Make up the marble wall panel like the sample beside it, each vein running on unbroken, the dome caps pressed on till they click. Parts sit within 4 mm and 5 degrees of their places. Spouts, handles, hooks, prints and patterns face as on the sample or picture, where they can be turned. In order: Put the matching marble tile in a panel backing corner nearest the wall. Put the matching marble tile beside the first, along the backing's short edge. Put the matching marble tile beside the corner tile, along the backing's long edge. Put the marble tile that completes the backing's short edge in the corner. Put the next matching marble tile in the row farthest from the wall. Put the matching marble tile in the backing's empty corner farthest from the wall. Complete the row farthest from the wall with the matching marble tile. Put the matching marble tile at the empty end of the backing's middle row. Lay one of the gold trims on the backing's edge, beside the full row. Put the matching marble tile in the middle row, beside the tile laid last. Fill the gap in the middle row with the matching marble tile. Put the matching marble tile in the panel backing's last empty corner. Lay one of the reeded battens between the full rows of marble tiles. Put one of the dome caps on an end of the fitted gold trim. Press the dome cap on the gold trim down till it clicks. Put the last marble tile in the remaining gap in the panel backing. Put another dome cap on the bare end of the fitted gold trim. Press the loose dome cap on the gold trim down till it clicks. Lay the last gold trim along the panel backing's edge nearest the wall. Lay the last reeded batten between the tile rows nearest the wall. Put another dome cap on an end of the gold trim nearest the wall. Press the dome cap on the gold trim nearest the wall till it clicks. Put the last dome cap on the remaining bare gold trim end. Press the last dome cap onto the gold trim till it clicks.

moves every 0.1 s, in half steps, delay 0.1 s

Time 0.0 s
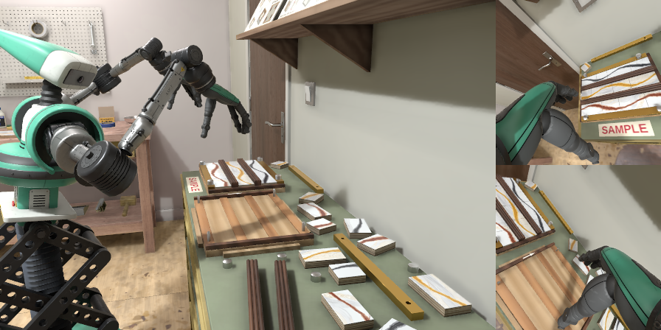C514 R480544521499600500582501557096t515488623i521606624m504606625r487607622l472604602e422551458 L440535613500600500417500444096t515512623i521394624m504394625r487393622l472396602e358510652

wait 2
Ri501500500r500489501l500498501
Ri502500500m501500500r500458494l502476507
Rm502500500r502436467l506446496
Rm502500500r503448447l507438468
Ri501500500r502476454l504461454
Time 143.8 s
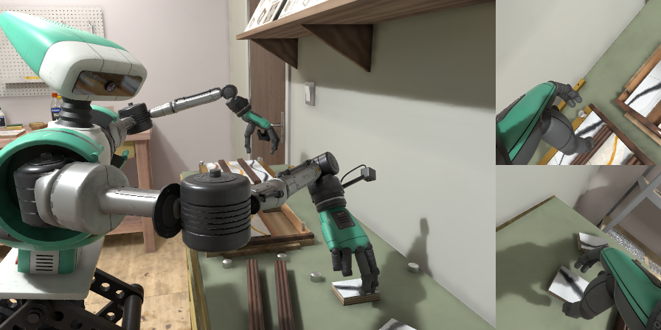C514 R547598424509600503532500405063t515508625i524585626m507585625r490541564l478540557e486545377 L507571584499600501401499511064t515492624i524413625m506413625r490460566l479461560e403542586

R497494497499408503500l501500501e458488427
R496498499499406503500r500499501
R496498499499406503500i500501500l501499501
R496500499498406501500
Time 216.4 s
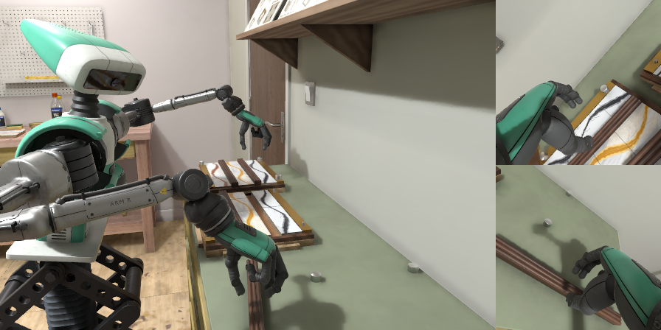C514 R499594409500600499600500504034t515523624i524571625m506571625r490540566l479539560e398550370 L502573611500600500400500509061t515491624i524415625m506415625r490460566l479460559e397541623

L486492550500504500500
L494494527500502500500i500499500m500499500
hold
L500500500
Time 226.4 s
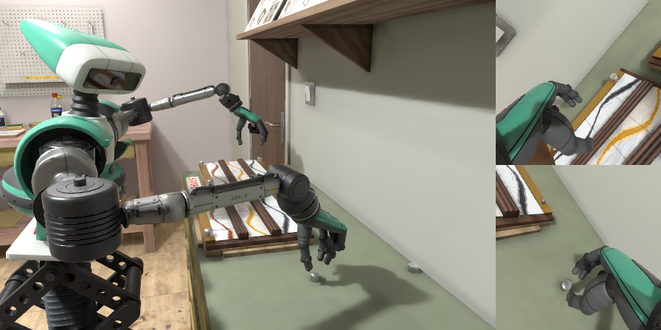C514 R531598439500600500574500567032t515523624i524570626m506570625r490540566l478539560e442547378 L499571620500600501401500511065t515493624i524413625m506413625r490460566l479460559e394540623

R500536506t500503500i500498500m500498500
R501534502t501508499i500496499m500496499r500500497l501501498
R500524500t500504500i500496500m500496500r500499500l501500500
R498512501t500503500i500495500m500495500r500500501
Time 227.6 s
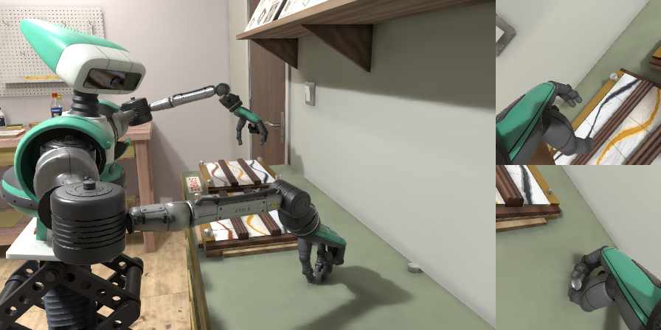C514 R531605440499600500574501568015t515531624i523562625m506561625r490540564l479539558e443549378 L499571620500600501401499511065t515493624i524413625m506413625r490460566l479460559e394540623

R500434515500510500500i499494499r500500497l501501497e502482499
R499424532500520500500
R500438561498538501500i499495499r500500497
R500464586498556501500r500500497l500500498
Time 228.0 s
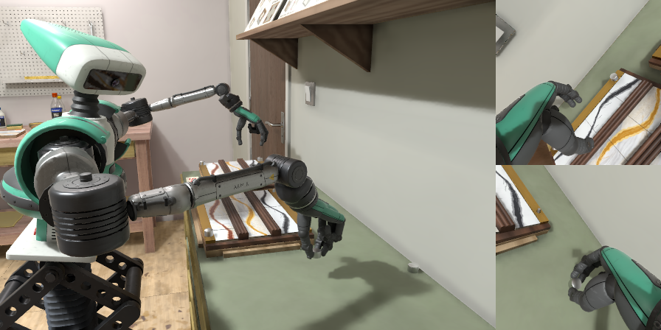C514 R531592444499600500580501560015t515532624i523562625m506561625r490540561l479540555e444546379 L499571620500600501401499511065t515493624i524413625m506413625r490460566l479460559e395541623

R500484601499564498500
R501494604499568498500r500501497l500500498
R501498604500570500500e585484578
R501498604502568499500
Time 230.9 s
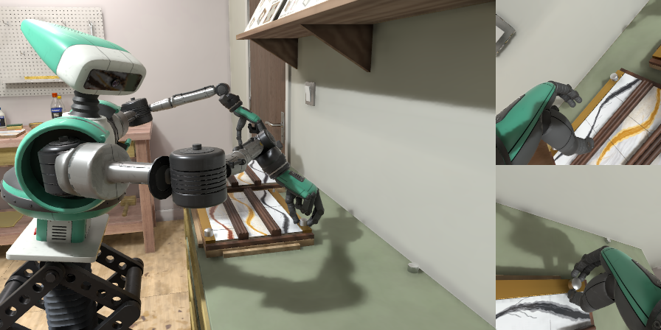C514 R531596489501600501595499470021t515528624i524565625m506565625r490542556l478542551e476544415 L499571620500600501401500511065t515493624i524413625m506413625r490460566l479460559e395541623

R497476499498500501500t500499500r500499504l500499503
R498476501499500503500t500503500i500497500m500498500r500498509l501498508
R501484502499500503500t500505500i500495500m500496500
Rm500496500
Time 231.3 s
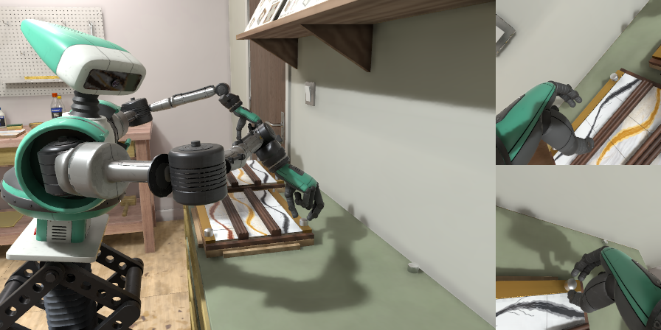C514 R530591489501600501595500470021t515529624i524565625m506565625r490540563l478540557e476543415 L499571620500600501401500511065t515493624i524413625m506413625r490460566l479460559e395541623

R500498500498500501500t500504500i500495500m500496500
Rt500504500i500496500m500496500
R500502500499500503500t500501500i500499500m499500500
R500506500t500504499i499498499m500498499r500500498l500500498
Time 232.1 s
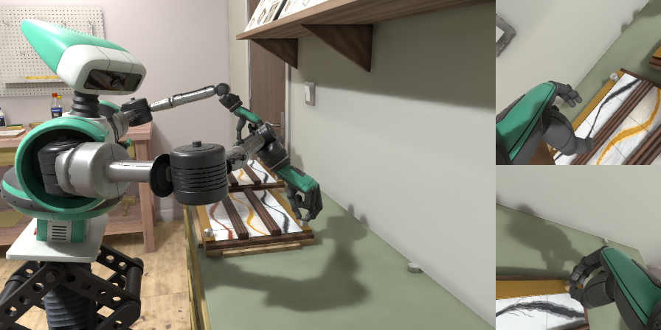C514 R531593489500600499595500470007t515536624i524557625m506559624r490540565l478539559e476543416 L499571620500600501401500511065t515493624i524413625m506413625r490460566l479460559e395541623

R495524497r500500497l501500497
R495528497r500500498l501501498
R496528499r500501498
R496526499l500501499
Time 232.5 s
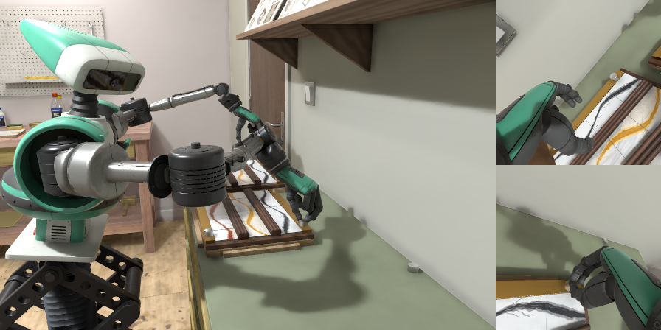C514 R531593489501600500595499470006t515537623i524557625m506559623r490541562l479540556e476544415 L499571620500600501401500511065t515493624i524413625m506413625r490460566l479460559e395541623

R496518501
R499508503
R499498503t500498500i500502500m500501501r500500501l500500501
R499494503t500494501i500507500m500505502r500500502l500499502
R499494503t500491501i500509500m500508501l500498503
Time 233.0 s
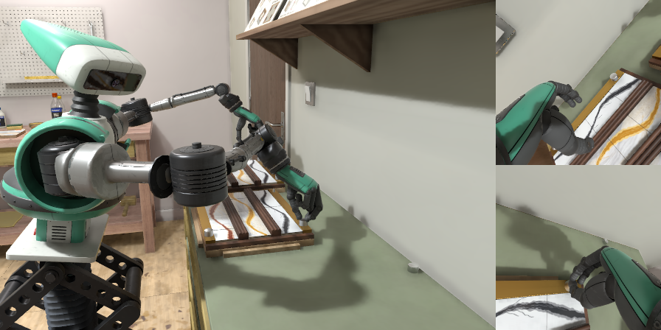C514 R531593489500600499595500470006t515537623i524557625m506559624r490541561l479540555e477543416 L499571620500600501401499511065t515493624i524413625m506413625r490460566l479460559e395541623

Rt500492501m500507501r500500502l501499503
Rr500500502l500500502
Ri500502500
R500502500t500499500r500500502l500500501
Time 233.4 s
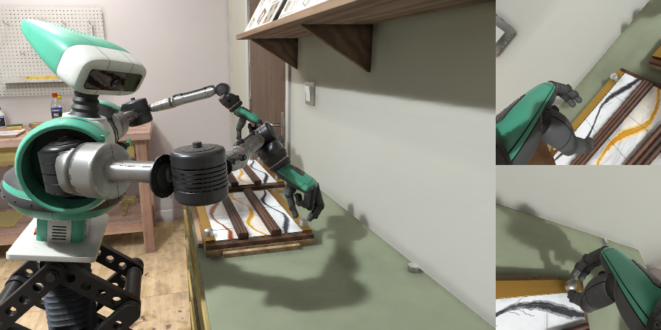C514 R530592489499600499595501470023t515528624i524566625m506566625r490541564l479539558e477543416 L499571620500600501401500511065t515493624i524413625m506413625r490460566l479460559e394541623

R500504500r500499501e500494500
R499512498r500499501
R499516498t500503500i500499500m500498500r500499501
R500514500t500505500i500496500m500495500
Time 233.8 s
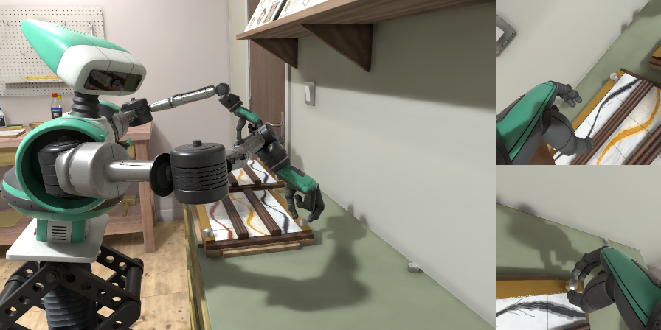C514 R531593489499600499595501470024t515527624i524567625m506567625r490541565l479539559e477543416 L499571620500600501401499511065t515493624i524413625m506413625r490460566l479460559e395541623

R500506500
R500502500t500504500i500496500m500496500
Rt500499500i500498500m500499500
R500498500t500504499i500499500m500498499r500500499l500500499
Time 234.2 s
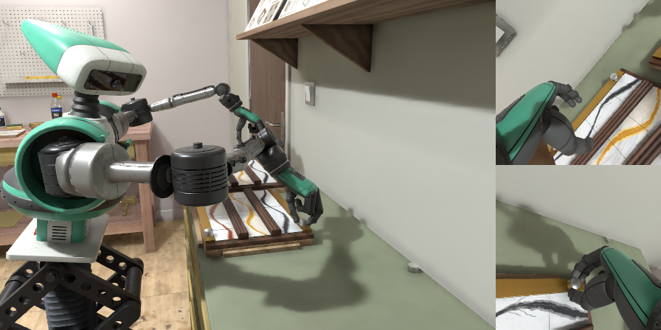C514 R531595489499600499595501470017t515531625i524564625m506563625r490540566l479539559e477544416 L499571620500600501401500511065t515493624i524413625m506413625r490460566l479460559e395541623

R500496500r500500497l500501498
R498494501t500506499l501500497
R498492501t500505499i500499500r500500497l501501498
Rl500501498
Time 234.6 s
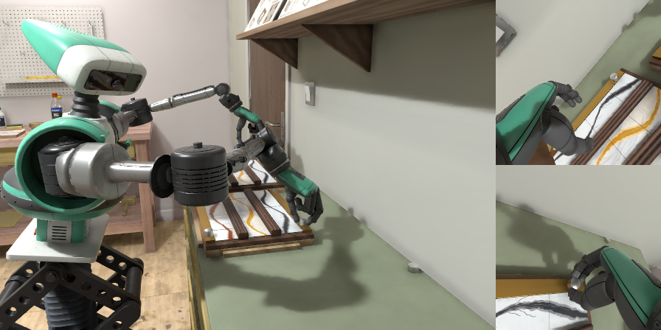C514 R531595489499600499595501470016t515531624i524564625m506562625r490540564l479539557e477543416 L499571620500600501401500511065t515493624i524413625m506413625r490460566l479460559e395541623

Ri499498499m500497499r499501498
hold
hold
R500492500t501508498i500496499m500496499r500501499l501500499
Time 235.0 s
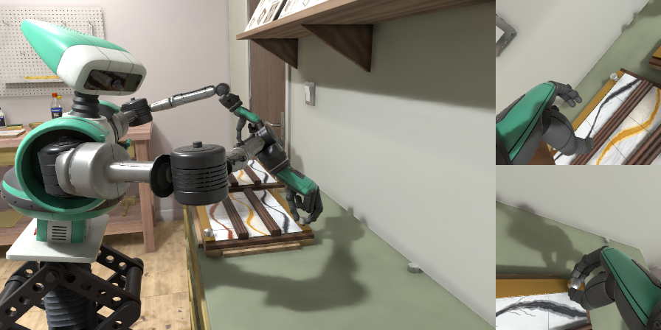C514 R530594489499600499595501470016t515532624i523564625m506562625r490541561l478540556e477543416 L499571620500600501401500511065t515493624i524413625m506413625r490460566l479460559e395541623

R500486500t501511497i500495499m500495498r500501497l500500498
R500484500
R499486498t501511497i499495499m500494498l500501498
Rr500501497l501501498
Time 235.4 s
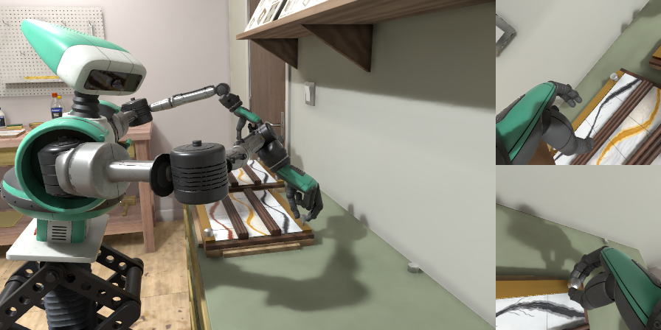C514 R531592489499600499595501470015t515533624i524563625m506562625r490542559l478541554e477542416 L499571620500600501401500511065t515493624i524413625m506413625r490460566l479460559e395541623

hold
Rt501510497m499495499l500501498
hold
Rt501509498i499496499m500496499r500501499
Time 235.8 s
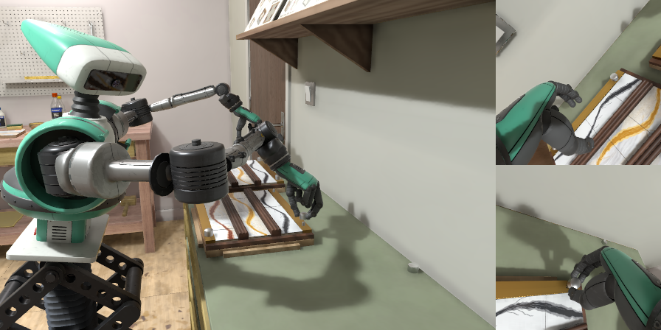C514 R531591489499600499595501470015t515532624i524563625m506561625r490542557l479542552e477542416 L499571620500600501401500511065t515493624i524413625m506413625r490460566l479460559e395541623

R500498500504500501500t501508498
R501498497509500501500t500507498m500497498
R501506496507500502500t500506498i500497499r500500501l501499501
R499514498
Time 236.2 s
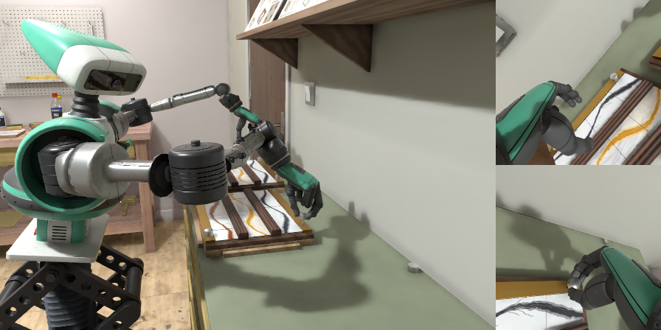C514 R531591489499600502595502470015t515532624i523563625m506561626r490543556l478542551e476543415 L499571620500600501401500511065t515493624i524413625m506413625r490460566l479460559e395541623

R500516500r500499502
R500512500t501509498i499496499r500500501
R500510500t501511497i499495499m500496499r499500500
R498510501t501512497r500501499l500500499
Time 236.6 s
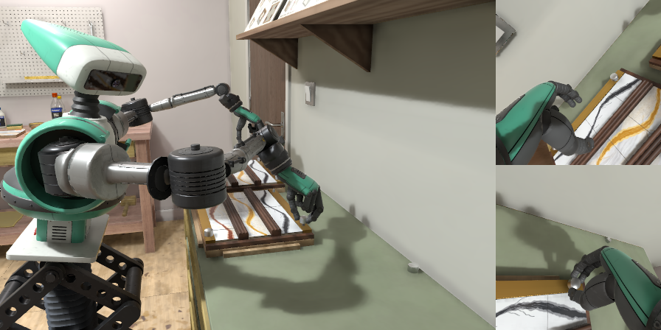C514 R531594489498600503595503470015t515532624i524563625m506561625r490542558l479541552e476544414 L499571620500600501401500511065t515493624i524413625m506413625r490460566l479460559e395541623

Rt501511497
Rt501510497m500495498r500500499
Rt500508497
Rt500507498i499496499
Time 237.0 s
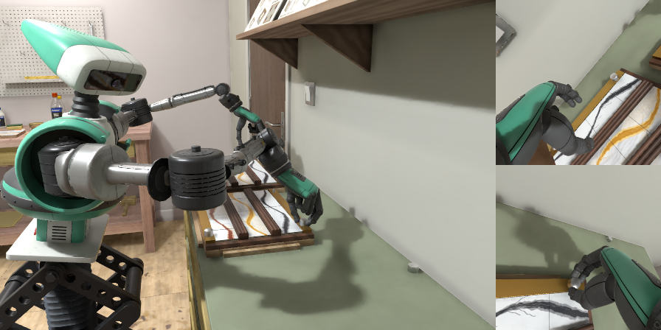C514 R531595489498600503595503470015t515533624i524563625m506562625r490543557l478541551e476545414 L499571620500600501401500511065t515493624i524413625m506413625r490460566l479460559e395541623

Rt500505499i499497499m500497499
R500500500t500502500i500499500m500499500
R500502500t501500500i500501500m500501500
Rt501500500i500502500m500502500
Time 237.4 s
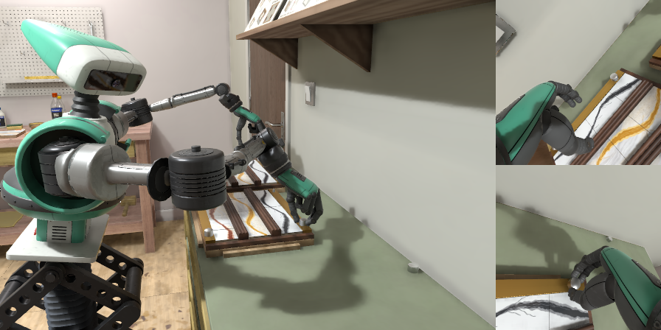C514 R531595489498600503595503470016t515531625i523563625m506561625r490543556l478541551e476545414 L499571620500600501401500511065t515493624i524413625m506413625r490460566l479460559e395541623

Rt500499500i500503500m500502500
Rt500498500i500503500m500503500
Rt500497500i500503500m500503500
R500492500t500497500i500501500m500503500r500500501l500500501
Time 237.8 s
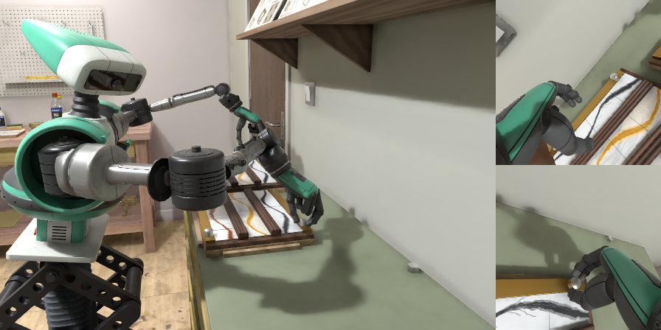C514 R531596489498600503595503470020t515530625i524566626m506564626r490543556l478541551e476545414 L499571620500600501401500511065t515493624i524413625m506413625r490460566l479460559e395541623

R500484500r500500503l500500503
R500478500r500499504l500499503
R500478500497500499500t500504500i500497500m500497500r500498509l501498508
R500484500495500497500t500506500i500495500m500494500r500498507e502486508
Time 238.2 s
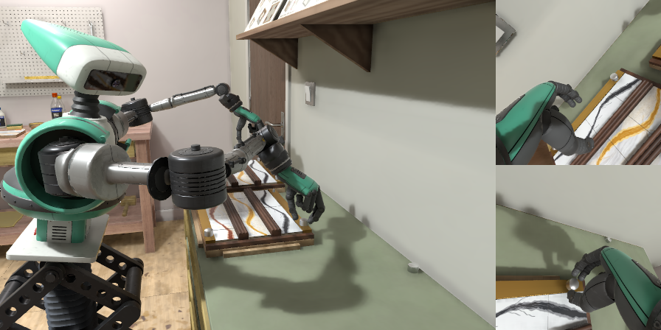C514 R531593489498600503595503470024t515528625i524567626m506567626r490542559l478541553e476544414 L499571620500600501401500511065t515493624i524413625m506413625r490460566l479460559e395541623

R501492502495500497500i500494500
R500496500496500499500t500505500i500494500m500494500
R498500501t500502499i500499499m500499499
R498502501t500505499i500498499m500497499r500500498l500500498
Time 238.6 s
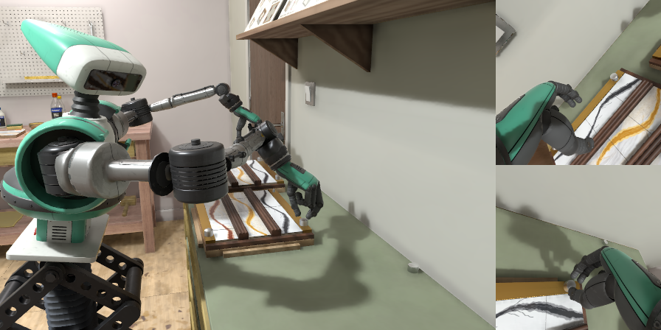C514 R531591489499600500595501470012t515533625i524561626m506561626r490540566l479539560e476542416 L499571620500600501401500511065t515493624i524413625m506413625r490460566l479460559e395541623

R498506501t500501500i500499500r500499500l500500499
R499510498t500503499i500497500m500497500r500500498l500500498
R499516498r500501498l500500498
R499518498t500499500i500499500m500500501r500500501l500500501
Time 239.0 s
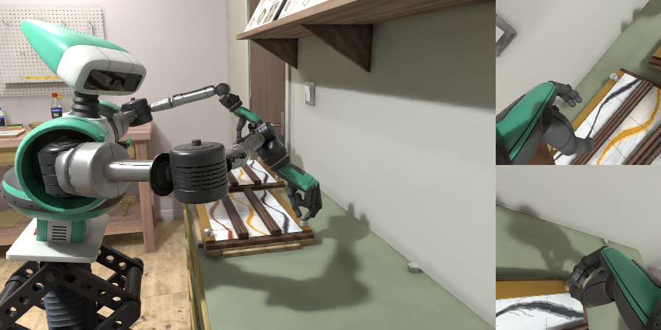C514 R531592489499600500595501470007t515536624i524559625m506558625r490540565l479539559e476542416 L499571620500600501401500511065t515493624i524413625m506413625r490460566l479460559e395541623

R496522499t500501500m500501500r500500501
R495528497t500502500m500501501r500500499l501500500
R496534499i500499500l501501498
R496532499r500500497
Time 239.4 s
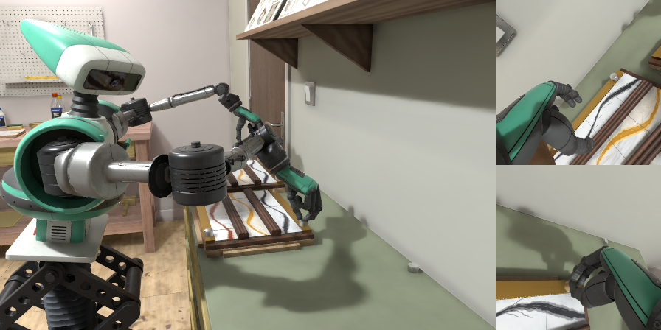C514 R531593489501600500595499470004t515538623i524558625m506557623r490540565l478539559e476543415 L499571620500600501401500511065t515493624i524413625m506413625r490460566l479460559e395541623

R496530499r500501498l500500498
R496520501r500501498l500500498
R498508501t500501500
R499500503t500498500i500502499m500502502r500500501l501500500
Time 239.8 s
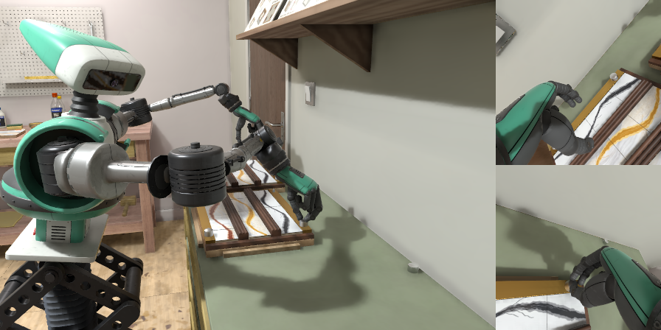C514 R531593489501600500595499470004t516538623i524558625m506557623r490541562l479540556e476544415 L499571620500600501401500511065t515493624i524413625m506413625r490460566l479460559e395541623

R499494503t499493501i500506500m500507502r500499503l500500502
R499492503t499489501i500509501m500510502r500498504l500499503
Ri500507501r500499503
Rt500494500i500504500r500500502l500500502
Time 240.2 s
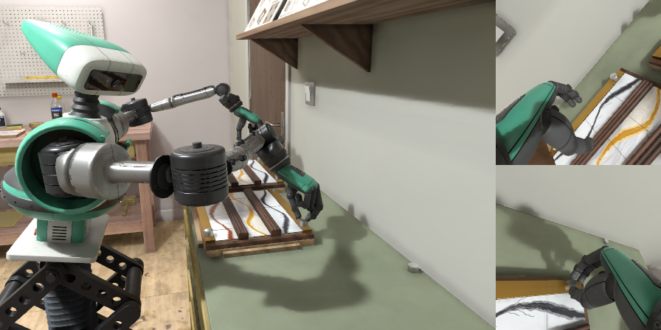C514 R531592489499600500595501470015t515533624i524563625m506563625r490540564l479539557e477543416 L499571620500600501401499511065t515493624i524413625m506413625r490460566l479460559e395541623

hold
R500502500
R500504500
R499512498
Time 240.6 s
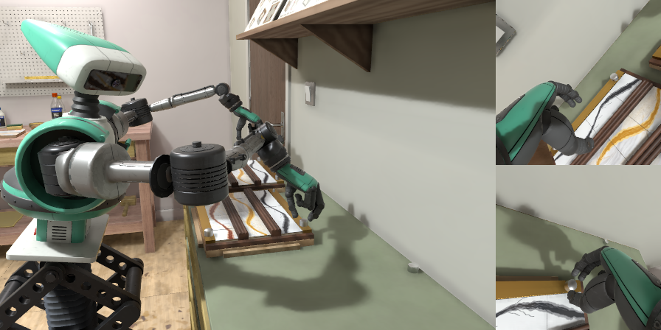C514 R531592489499600500595501470024t515527624i524567625m506567625r490540566l478539559e477543416 L499571620500600501401500511065t515493624i524413625m506413625r490460566l479460559e395541623

R499518498t500503500i500498500m500497500
R500516500t500505500i500495500m500495500e501498502
Rm500495500
R500500500499500498500t500504500i500495500m500496500
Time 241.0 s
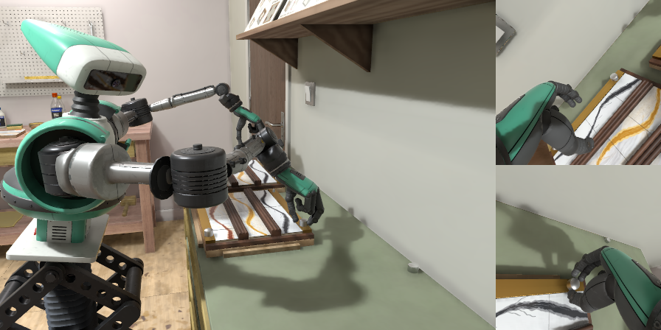C514 R531595489499600500595501470020t515529624i524565625m506564626r490540566l478539559e477544416 L499571620500600501401500511065t515493624i524413625m506413625r490460566l479460559e395541623

Rt501502499i500500499m500499499
R500498500t501503499m500499499r500500498l500500498
R500496500t501505499i499498500m500497499r500500497
R500492500t500505499i499497500l501500497
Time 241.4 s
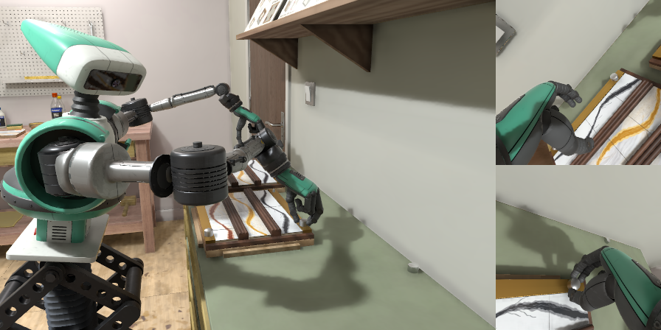C514 R531595489500600499595500470017t515531624i524563625m506563625r490540565l478539559e477543416 L499571620500600501401500511065t515493624i524413625m506413625r490460566l479460559e395541623

R500490500r500500497
Rr500501498l500501498
hold
Rm500498499r500501499
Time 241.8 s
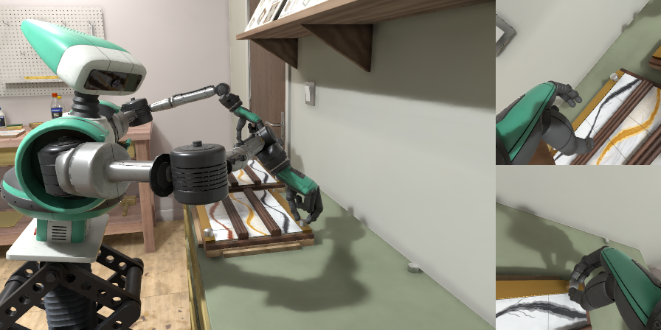C514 R531594489500600499595500470013t515533624i523561625m506561625r490540562l479540556e477543416 L499571620500600501401500511065t515493624i524413625m506413625r490460566l479460559e395541623

hold
R500498500t500502500
R499480498t500501500m500500501
R506462494502500499500t500499500i500501500m500501500
R535464470508504498500t500495500i500504500m500505500r500499501l500500501
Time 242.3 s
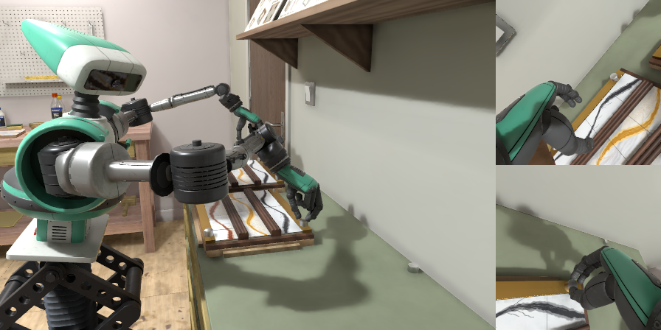C514 R531591489500600500595500470011t515534624i523560625m506560625r490541561l478540555e477542416 L499571620500600501401499511065t515493624i524413625m506413625r490460566l479460559e395541623

R564482444511510496500t500496501m500504500r500500502l500500502
R582494428515512495500t500494500i500506500m500506500
R588498425517512493500t500497500i501503500m500503500r500500502l500500502e487506471
R588500425518514492500t500496500i501504500m500504500r500500502e488504476
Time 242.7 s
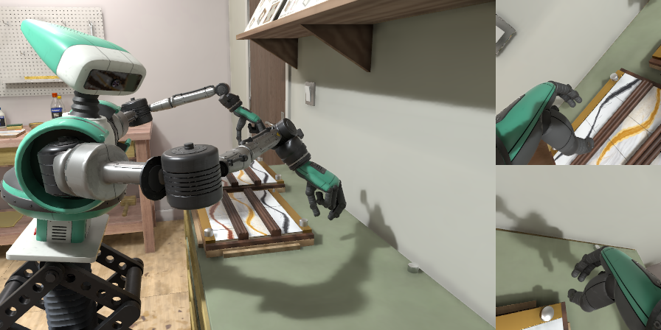C514 R545588478502600508593501464022t515529624i523565625m506565625r490541563l478540557e474543411 L499571620500600501401500511065t515493624i524413625m506413625r490460566l479460559e395541623

R588498426518514490500
R588500425516514491500t500497500r500500502l500500501
R588502425516512491500t500498500i500502500m500502500r500499502l501499502
R588502426516512491500m500501500
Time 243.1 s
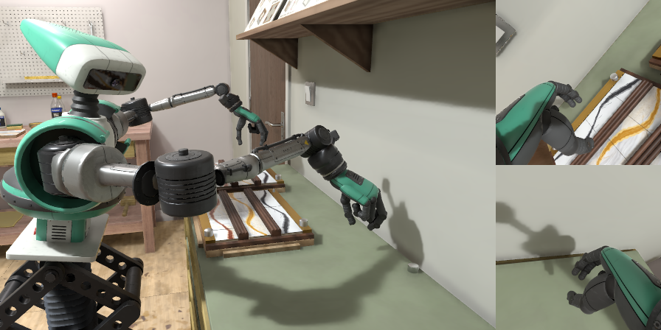C514 R563588463509598520589501455028t515525624i524568625m506568625r490541565l478540558e472544407 L499571620500600501401500511065t515493624i524413625m506413625r490460566l479460559e394540623

R587504429516512491500t500499500m500501500
R577516436513512490500
R561532447512510490500e510514518
R539542469506506494500
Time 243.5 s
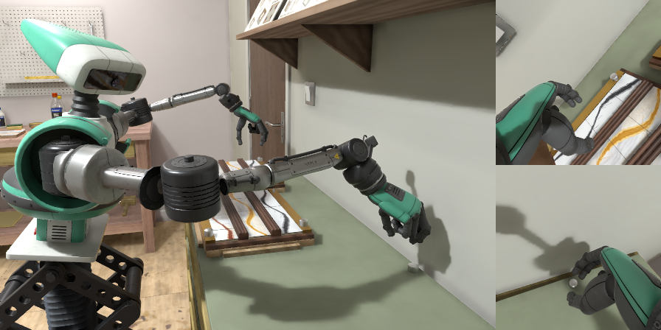C514 R581590450517594529586501448030t515524624i524570625m506570625r490540566l479539560e474547410 L499571620500600501401500511065t515493624i524413625m506413625r490460566l479460559e394540623

R519542486503504497500
R504528499
hold
hold
